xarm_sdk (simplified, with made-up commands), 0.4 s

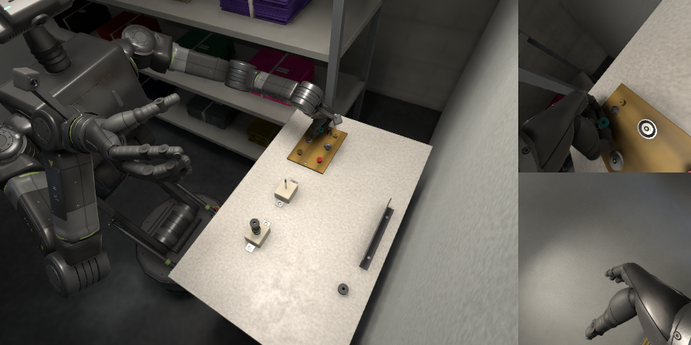R 522 -115 1365, 73 68 11, 68 -74 4, 96, tips 15 -12 123, 21 106 124, 4 106 125, -13 107 122, -28 104 102. L 552 389 869, -12 -10 -99, -26 -96 13, 9, tips 17 -29 107, 18 -61 109, 6 -43 74, -10 -40 66, -21 -39 60. Base. Camera 798 -297 1652, -36 46 -81, 86 49 -11
right.set_servo_cartesian([522.4, -114.7, 1365.0, 21.5, -83.5, -158.9])
right.set_gripper_position(850)
right.move_thumb(14.9, -12.0, 123.1)
right.move_index(21.1, 105.6, 124.2)
right.move_middle(3.9, 106.3, 125.3)
right.move_ring(-12.6, 106.7, 121.6)
right.move_little(-28.2, 104.4, 102.2)
left.set_servo_cartesian([552.0, 389.3, 869.2, 172.7, 5.1, -15.9])
left.set_gripper_position(76)
left.move_thumb(17.1, -28.7, 107.2)
left.move_index(17.8, -61.1, 108.6)
left.move_middle(6.5, -43.5, 74.3)
left.move_ring(-9.7, -39.8, 66.2)
left.move_little(-21.3, -39.1, 59.6)
base.move(0.0, 0.0, 0.0)

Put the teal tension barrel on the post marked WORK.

right.set_servo_cartesian([522.5, -114.7, 1364.9, 21.6, -83.6, -158.9])
left.set_servo_cartesian([551.7, 388.4, 874.4, 172.7, 5.1, -15.9])
left.set_gripper_position(0)
left.move_thumb(17.3, -35.8, 104.1)
left.move_index(19.0, -53.9, 104.6)
left.move_middle(6.5, -43.5, 69.5)
left.move_ring(-9.7, -40.3, 61.5)
left.move_little(-20.3, -39.1, 55.4)
base.move(0.1, 0.1, 0.0)
